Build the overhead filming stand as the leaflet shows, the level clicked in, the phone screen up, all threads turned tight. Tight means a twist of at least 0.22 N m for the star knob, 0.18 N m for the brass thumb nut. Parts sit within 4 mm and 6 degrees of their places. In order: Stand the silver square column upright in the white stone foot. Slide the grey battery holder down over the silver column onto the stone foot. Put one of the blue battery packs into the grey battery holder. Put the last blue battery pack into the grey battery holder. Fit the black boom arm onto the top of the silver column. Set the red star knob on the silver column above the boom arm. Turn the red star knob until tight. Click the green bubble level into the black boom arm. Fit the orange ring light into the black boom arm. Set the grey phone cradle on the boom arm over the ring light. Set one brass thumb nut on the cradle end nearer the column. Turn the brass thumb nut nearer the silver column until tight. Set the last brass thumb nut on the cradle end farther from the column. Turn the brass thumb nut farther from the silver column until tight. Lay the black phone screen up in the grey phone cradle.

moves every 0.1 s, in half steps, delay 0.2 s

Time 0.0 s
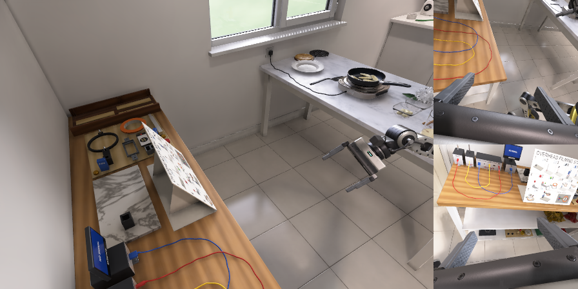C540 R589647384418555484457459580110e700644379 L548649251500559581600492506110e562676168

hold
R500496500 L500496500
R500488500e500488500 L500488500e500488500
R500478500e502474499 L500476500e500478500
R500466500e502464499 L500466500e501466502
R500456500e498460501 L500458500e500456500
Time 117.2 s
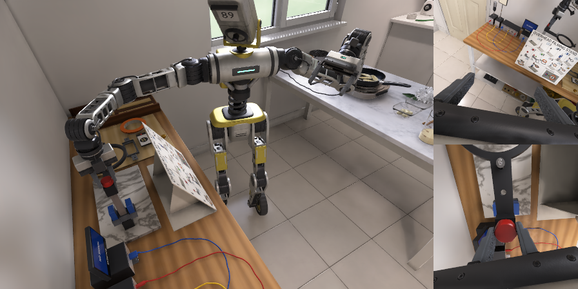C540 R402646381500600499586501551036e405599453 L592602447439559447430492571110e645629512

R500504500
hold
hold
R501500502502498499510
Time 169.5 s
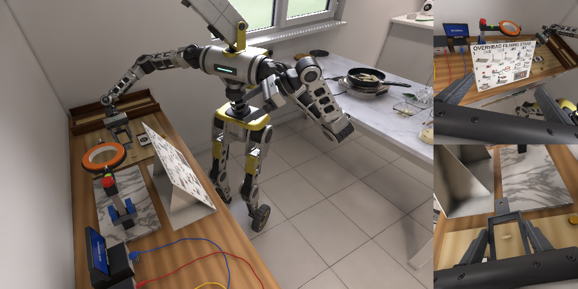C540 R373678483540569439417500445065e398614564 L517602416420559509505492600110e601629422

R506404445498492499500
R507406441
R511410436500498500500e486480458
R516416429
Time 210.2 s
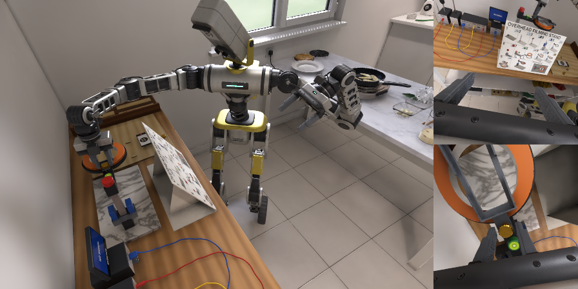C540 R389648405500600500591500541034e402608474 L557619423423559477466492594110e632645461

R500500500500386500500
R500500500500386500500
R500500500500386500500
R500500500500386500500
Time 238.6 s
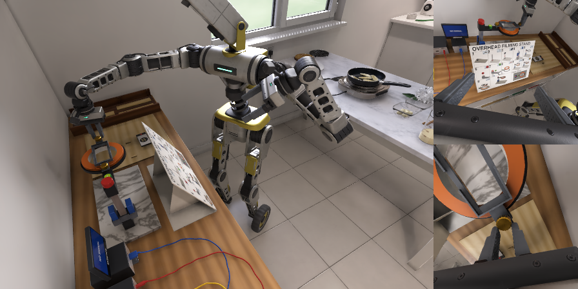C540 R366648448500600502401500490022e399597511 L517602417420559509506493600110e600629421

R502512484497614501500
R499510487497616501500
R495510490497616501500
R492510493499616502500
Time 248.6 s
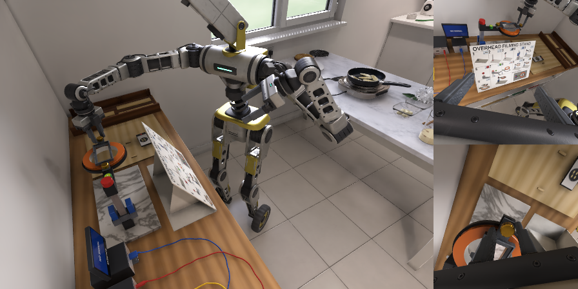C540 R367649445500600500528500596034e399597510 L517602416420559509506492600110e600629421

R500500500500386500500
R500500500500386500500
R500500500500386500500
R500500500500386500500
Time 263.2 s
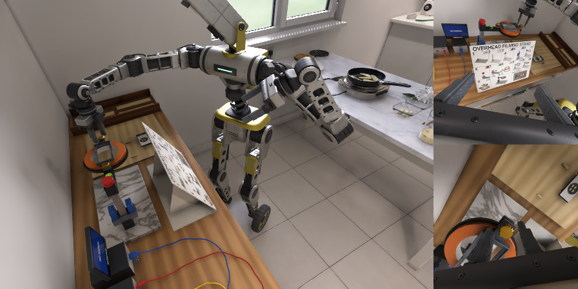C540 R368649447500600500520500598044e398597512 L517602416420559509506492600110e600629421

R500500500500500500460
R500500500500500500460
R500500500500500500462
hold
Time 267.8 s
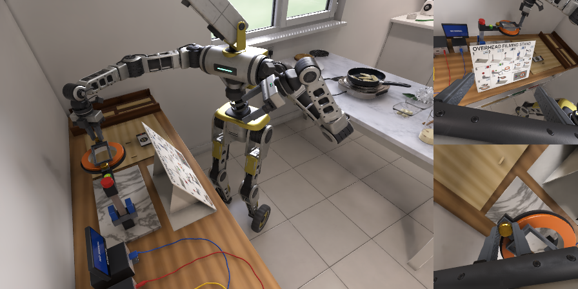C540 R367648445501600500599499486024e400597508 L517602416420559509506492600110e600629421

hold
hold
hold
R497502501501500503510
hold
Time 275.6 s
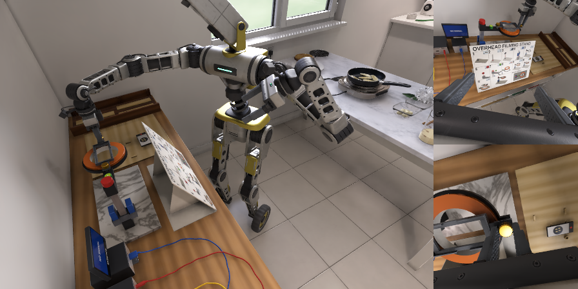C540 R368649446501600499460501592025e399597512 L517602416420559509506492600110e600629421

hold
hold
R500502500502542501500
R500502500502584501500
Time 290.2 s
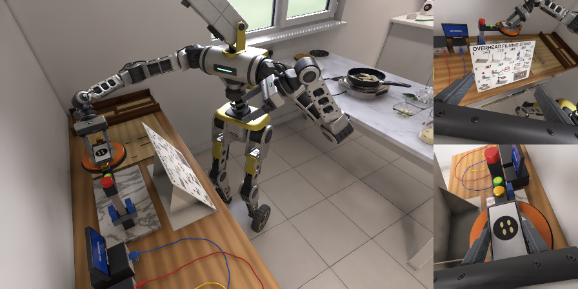C540 R379648423533573440412501453058e396609519 L517602416420559509506492600110e600629421

R501504503498500499500
hold
hold
hold
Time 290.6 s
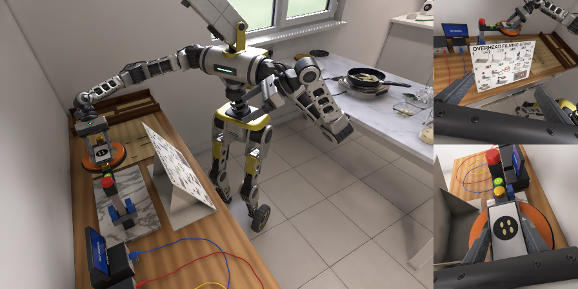C540 R379648423534570437412500453058e396610521 L517602416420559509506492600110e600629421

R500502500500500500510
R500498500
R500486500
R500470500
R511448506
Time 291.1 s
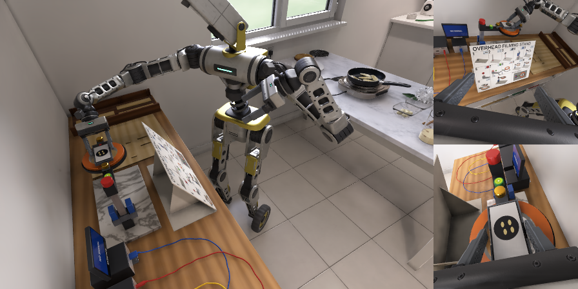C540 R379648423534570437412500453068e396610521 L517602416420559509506492600110e600629421

R521430512
R532422518
R537424520
R539432521
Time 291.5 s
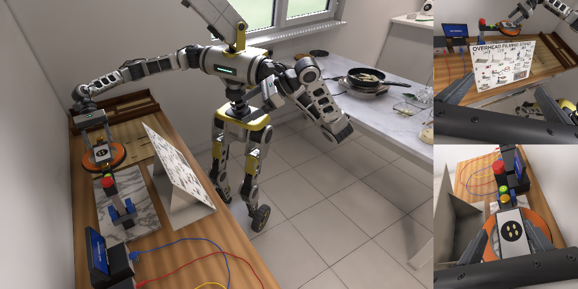C540 R381638425533570437412500453068e395606524 L517602416420559509506492600110e600629421

R535438519
R531450516
R524462511
R512478507
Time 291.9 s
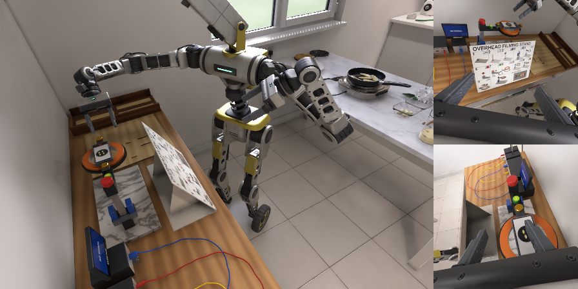C540 R389623429533570437411500454068e394601530 L517602416420559509506492600110e600629421

hold
R500500500
hold
hold
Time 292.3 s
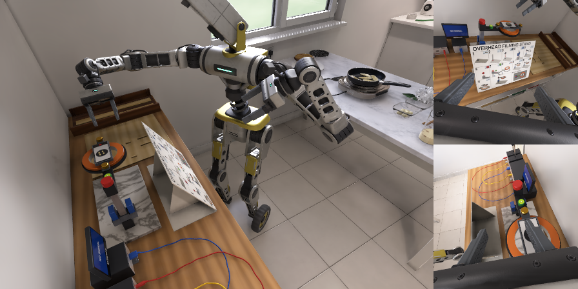C540 R392618431533570437411500453068e393599532 L517602416420559509506492600110e600629421

hold
hold
hold
hold
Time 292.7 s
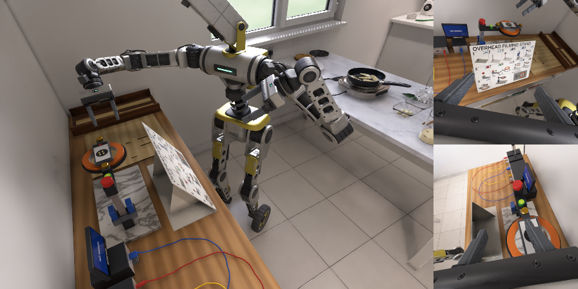C540 R392618431534570437412500453068e393599532 L517602416420559509506492600110e600629421

hold
hold
hold
hold
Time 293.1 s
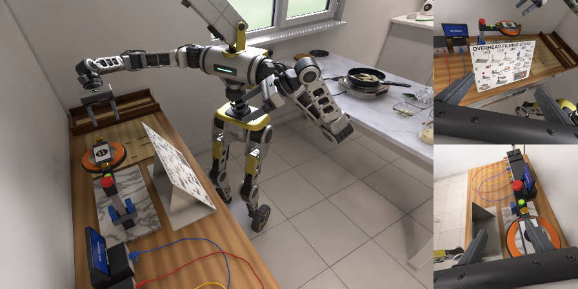C540 R392618431534570437412500453068e393599532 L517602416420559509506492600110e600629421

done
